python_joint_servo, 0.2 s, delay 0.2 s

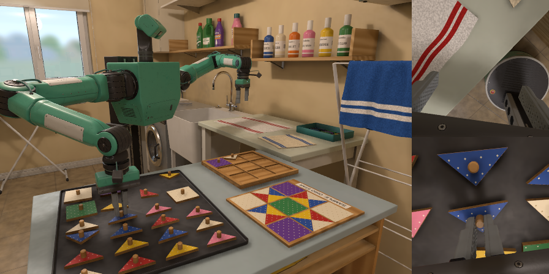R joints 92 88 -107 99 -92 76 42, 456 -602 31, -1 0 -100, -51 -86 0, 11. L joints -10 105 17 127 106 -87 40, 406 411 222, 0 0 -100, 0 -100 0, 110. Torso joints 640. Base. Camera 1021 -1093 439, -48 84 -26, 87 50 -1
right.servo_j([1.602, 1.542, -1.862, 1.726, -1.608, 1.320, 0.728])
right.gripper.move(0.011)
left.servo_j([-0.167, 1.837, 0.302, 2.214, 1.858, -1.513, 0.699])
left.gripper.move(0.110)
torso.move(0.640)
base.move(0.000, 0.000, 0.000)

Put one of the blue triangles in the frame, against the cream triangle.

right.servo_j([1.643, 1.538, -1.787, 1.797, -1.598, 1.436, 0.728])
right.gripper.move(0.000)
left.servo_j([-0.169, 1.838, 0.302, 2.213, 1.858, -1.512, 0.698])
